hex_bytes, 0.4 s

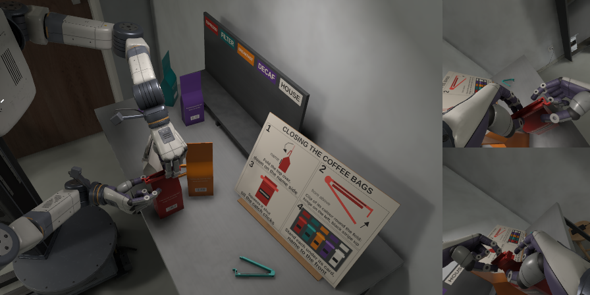R -186 744 587, 86 -9 50, 50 0 -86, 22, tips 15 21 124, 15 73 125, 7 43 74, -10 40 65, -22 40 58. L -143 714 615, -2 100 -2, -57 0 82, 13, tips 15 -31 124, 23 -58 125, 7 -59 125, -10 -43 56, -22 -42 51. Base. Camera 891, 1 71 71, 100 -1 0

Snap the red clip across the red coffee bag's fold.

8267CA5EF81B7F9801C458008008008008008008008008008008008007FD7F980F8008007F48008008007738009598088036B880F8016C580680181F82A80781A829800800800
